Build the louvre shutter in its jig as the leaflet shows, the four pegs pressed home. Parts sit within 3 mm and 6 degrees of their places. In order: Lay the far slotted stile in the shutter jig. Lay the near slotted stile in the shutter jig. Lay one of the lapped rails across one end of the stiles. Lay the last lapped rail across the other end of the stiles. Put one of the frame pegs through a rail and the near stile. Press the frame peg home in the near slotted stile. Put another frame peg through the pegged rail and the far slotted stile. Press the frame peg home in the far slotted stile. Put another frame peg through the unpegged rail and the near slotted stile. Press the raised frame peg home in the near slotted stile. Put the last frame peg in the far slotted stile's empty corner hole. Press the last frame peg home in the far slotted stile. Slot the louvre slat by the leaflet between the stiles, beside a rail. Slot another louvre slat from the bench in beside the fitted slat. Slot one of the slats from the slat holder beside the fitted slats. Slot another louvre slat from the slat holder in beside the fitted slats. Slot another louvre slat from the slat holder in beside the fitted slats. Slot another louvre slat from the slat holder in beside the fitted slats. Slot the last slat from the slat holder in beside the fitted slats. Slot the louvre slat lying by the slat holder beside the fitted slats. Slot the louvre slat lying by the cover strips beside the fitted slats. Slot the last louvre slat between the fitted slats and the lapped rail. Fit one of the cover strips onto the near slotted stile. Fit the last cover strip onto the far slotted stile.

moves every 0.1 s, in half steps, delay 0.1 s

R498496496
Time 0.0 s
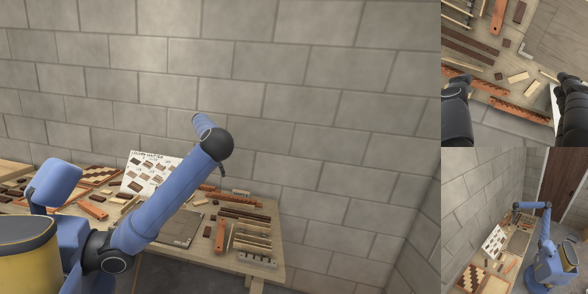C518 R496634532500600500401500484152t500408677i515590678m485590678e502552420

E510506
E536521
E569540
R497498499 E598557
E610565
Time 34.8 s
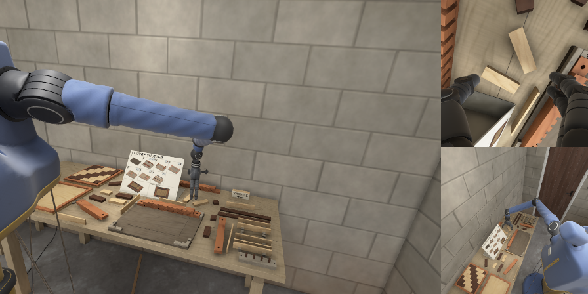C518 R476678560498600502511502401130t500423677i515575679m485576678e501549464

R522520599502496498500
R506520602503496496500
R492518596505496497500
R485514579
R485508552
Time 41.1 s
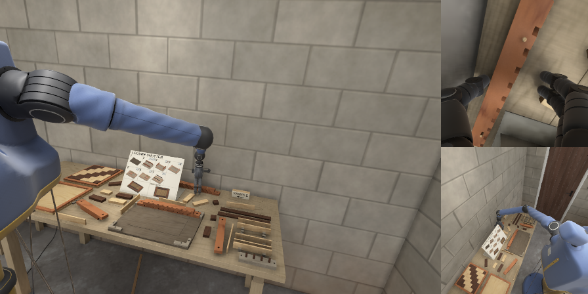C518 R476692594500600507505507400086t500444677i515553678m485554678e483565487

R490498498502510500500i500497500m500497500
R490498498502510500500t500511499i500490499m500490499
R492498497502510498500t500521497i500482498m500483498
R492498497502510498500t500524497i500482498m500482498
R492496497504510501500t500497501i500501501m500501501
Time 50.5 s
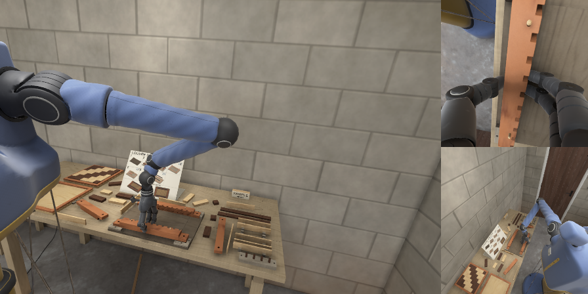C518 R423688473501600490513509599034t500473675i515531678m485529677e508546445

R495504493
R497506495
R496504497
hold
R498496498
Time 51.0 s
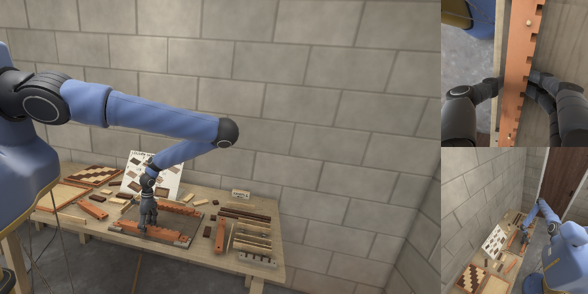C518 R423690472500600491513509599034t500473675i515531677m485529677e508546445

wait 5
R496498497500500500500t500517494i500483495m500485495
Rt500505499i500495499m500495499
Rt500499500i500501500m500501500
Rt500498500i500502500m500502500
Rt500497500i500503500m500503500
hold
hold
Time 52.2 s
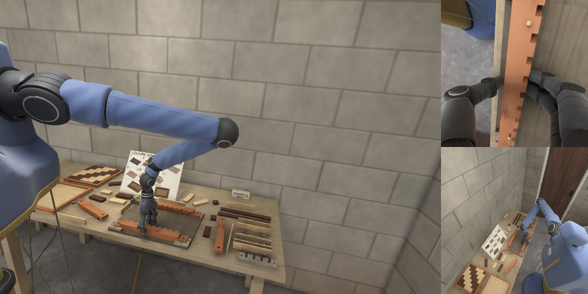C518 R423690472500600490513509599042t500469675i515535678m485533678e508546445

Rt500497500i500499500
Rt500496501i500499500m500501500
Rt500496501
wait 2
R498480498
R498464498t500498500i500501500m500502500
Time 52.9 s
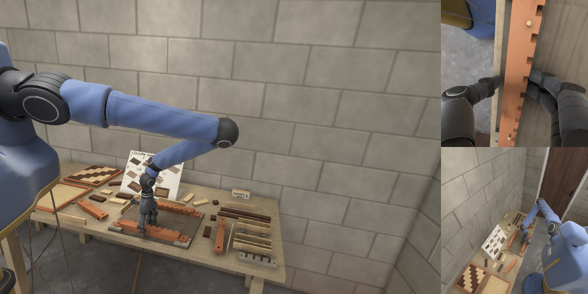C518 R423690472500600490513509599047t500465676i515534678m485534678e508546445

R496452499500500502500
R493450503500498502500
R482462511500486502500
R470480521500470500500
R461492526500462500500
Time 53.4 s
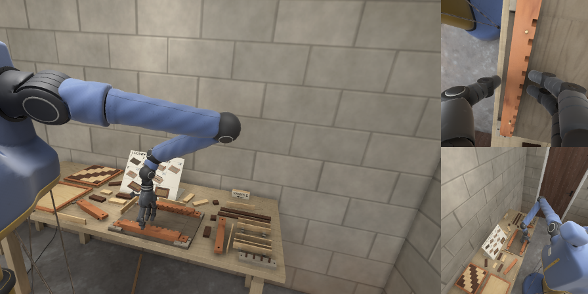C518 R420679474499600491506509599050t500463676i515535678m485535678e508544445

R459492530500462500500
R457492527502462498500
R456492523502462498500
R456494521502462500500
R456494521500462500500
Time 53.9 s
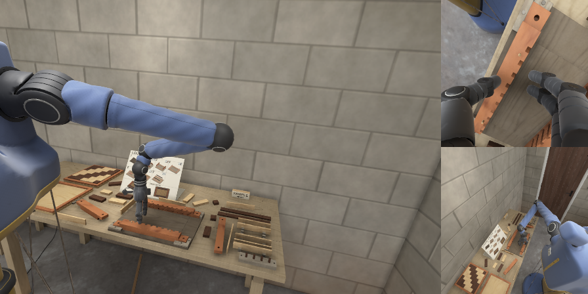C518 R410678481502600492471508595050t500463676i515535678m485535678e502557455

R454494521500462498500e474536546
R452494521502462498500e473522554
R452496519502462500500e473510554
R453496517502462500500e473504556
R453494515502462500500e470498560
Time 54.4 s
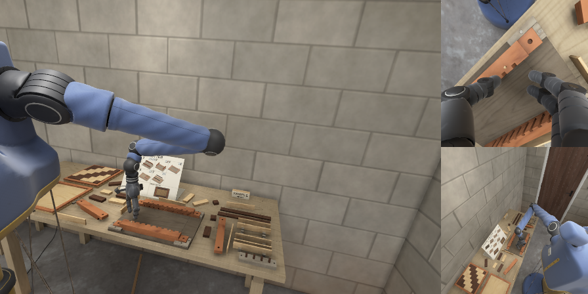C518 R398677487504600494440507579050t500463676i515535678m485535678e494564470

R453494515500462500500e470494562
R453496515500462500500e467490564
R451498514500462500500e467484566
R451498512502462502500e463478563
R451496512502462502500e464476561
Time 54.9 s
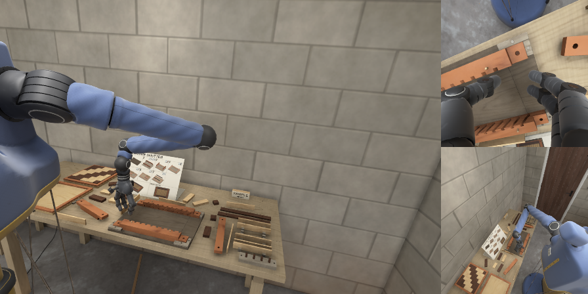C518 R386677492504600497416506553050t500463676i515535678m485535678e483561489

R452498510500462502500e459476562
R449498512500462502500e455470566
R451498512500462500500e453474563
R452498510500462500500e457486552
R452500508500462502500e458484546
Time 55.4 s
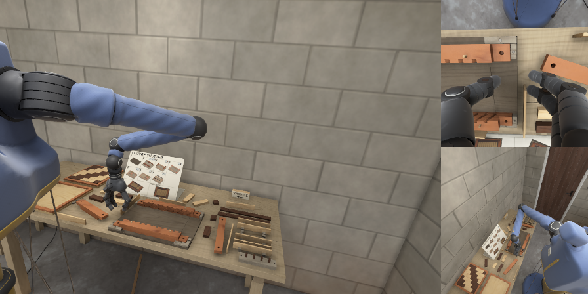C518 R374677495504600499402504521050t500463676i515535678m485535678e470556507

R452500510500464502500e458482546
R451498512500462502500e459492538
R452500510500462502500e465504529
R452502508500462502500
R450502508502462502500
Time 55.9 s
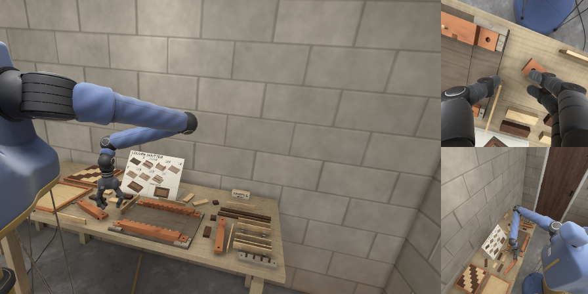C518 R361678499503600500401502486050t500463676i515535678m485535678e457555518

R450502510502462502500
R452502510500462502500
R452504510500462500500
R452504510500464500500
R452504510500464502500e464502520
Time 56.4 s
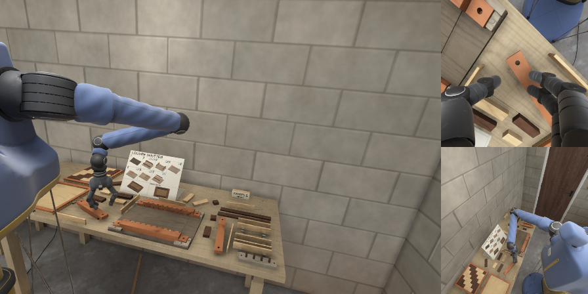C518 R349680502501600500412501452050t500463676i515535678m485535678e445558526

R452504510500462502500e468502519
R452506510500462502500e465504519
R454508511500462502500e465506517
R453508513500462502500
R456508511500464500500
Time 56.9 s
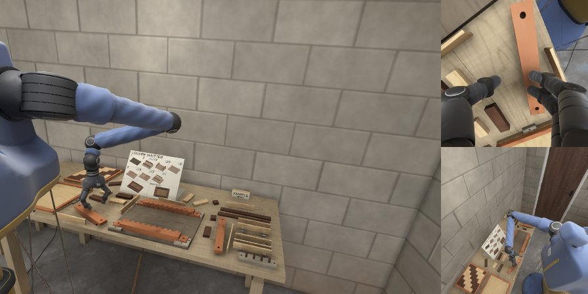C518 R336682506500600500434500425050t500463676i515535678m485535678e433559532

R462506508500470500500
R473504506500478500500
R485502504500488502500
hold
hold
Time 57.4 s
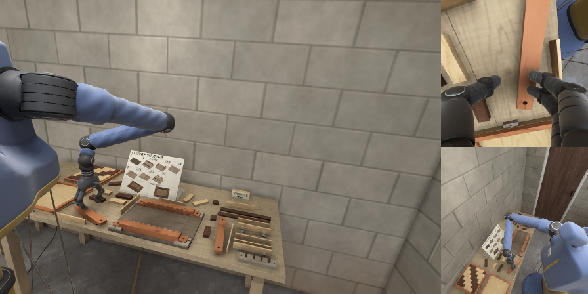C518 R329684508499600499451499413050t500463676i515535678m485535678e428560534

hold
R504494478
R507492459
R510496453
R509504459
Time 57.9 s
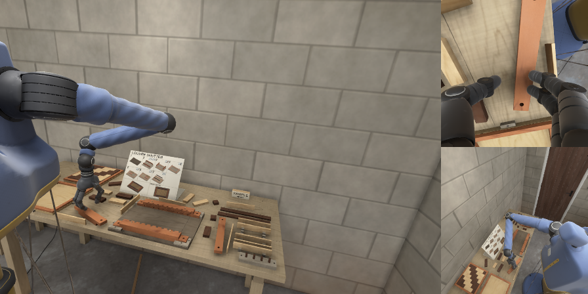C518 R331683503499600499450499413050t500463676i515535678m485535678e429562533

R504504474e503504496
hold
hold
hold
R498516498
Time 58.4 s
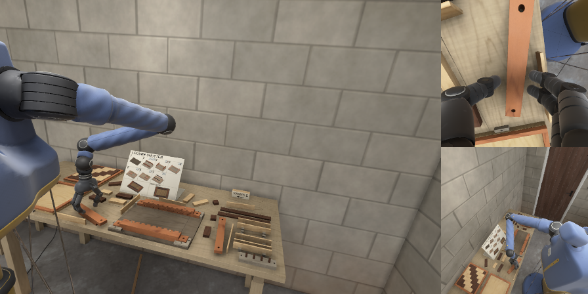C518 R332684499499600499450499413050t500463676i515535678m485535678e428562533

R498532498500502498500
R498538498
R498530498
R498516498
hold
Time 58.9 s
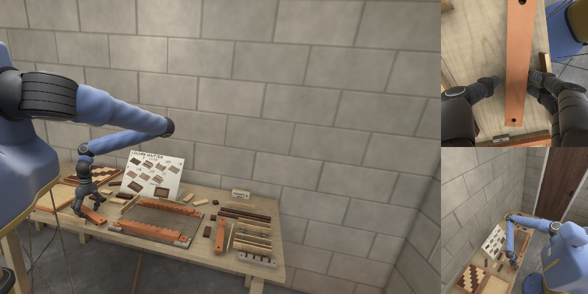C518 R332692499500600499450499414050t500463676i515535678m485535678e427568532

hold
Rt500503500i500496500m500497500
Rt500511500i500489500m500489500
Rt500507499i500495499m500495499
Rt500515495i500489497m500489497
Rt500522491i500483494m500484494
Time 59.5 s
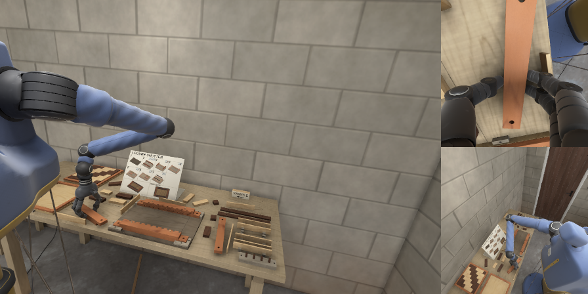C518 R332692499500600499450499414038t500470676i515530678m485530677e427568532

Rt500524490i500481494m500482494
Rt500526490i500477493m500478494
hold
Ri500478493
hold
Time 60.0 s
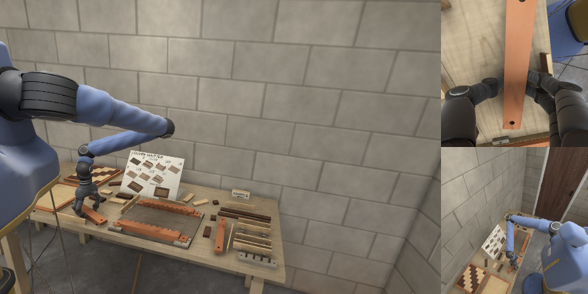C518 R332692499500600499450499414034t500472675i515528677m485528677e427568532

hold
R500468498498500500500
R506442499498502502500
R522442504498516500500e539458496
R539460506498530498500e551464488
R551472510498536498500e562470478
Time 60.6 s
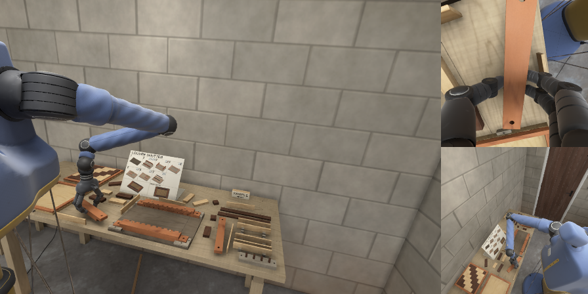C518 R335683499499600498443498418034t500472675i515528677m485528677e434561531

R555478511498538498500
R557482511498538498500
R557484511498538498500
R557484511498538498500
R555486511498538498500
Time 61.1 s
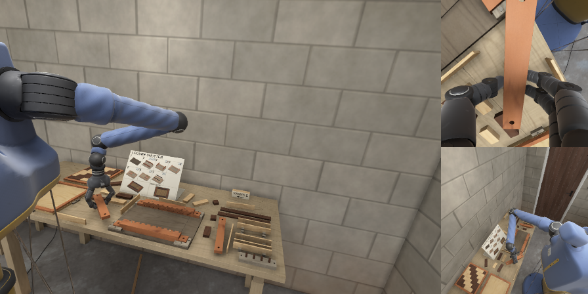C518 R350678503500600497418498442034t500472675i515528677m485528677e451555522

R557488511498538498500e562478457
R557492513498538498500e562476457
R557492513498538498500
R557492511498536498500
R559492512498536498500
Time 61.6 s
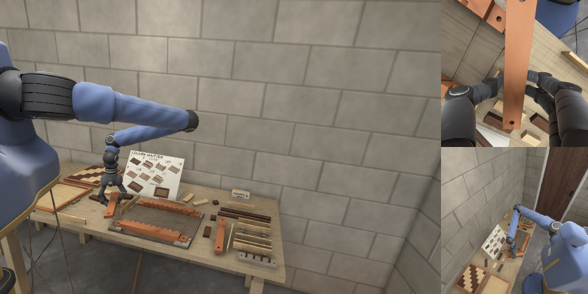C518 R366677507500600495403499474034t500472675i515528677m485528677e467550511

R559494512498538498500
R557496511498538500500
R557498511498538500500
R555500511498536500500e549480449
R547506510498532500500
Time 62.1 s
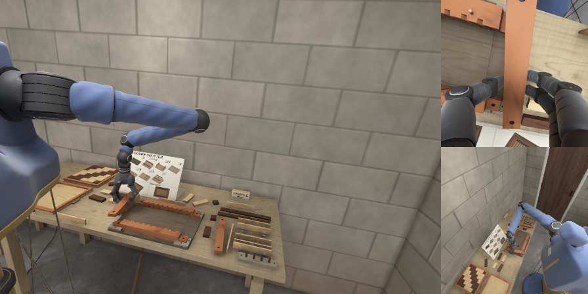C518 R381676510499600493400499508034t500472675i515528677m485528677e480546498

R528518505500520498500
R512528502
R500520500
R498506498500500500500
hold
